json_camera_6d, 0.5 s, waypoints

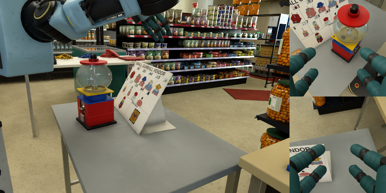R 63 -226 776, 59 68 43, 32 29 -90, 36, tips 18 -26 131, 19 26 131, -19 26 131, -19 -26 131. L -426 -287 1033, 71 70 0, -27 28 -92, 64, tips 19 40 131, 19 -40 131, -19 -40 131, -19 40 131. Base. Camera 432, 3 -95 -30
{"right": {"position": [0.063, -0.226, 0.776], "rotation": [0.741, -0.670, 0.044, 0.316, 0.290, -0.903], "gripper": 0.036, "thumb": [0.018, -0.026, 0.131], "index": [0.019, 0.026, 0.131], "middle": [-0.019, 0.026, 0.131], "ring": [-0.019, -0.026, 0.131]}, "left": {"position": [-0.426, -0.287, 1.033], "rotation": [0.649, -0.654, -0.389, -0.275, 0.275, -0.921], "gripper": 0.064, "thumb": [0.019, 0.040, 0.131], "index": [0.019, -0.040, 0.131], "middle": [-0.019, -0.040, 0.131], "ring": [-0.019, 0.040, 0.131]}, "base": [0.000, 0.000, 0.000]}

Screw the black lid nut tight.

{"done": true}
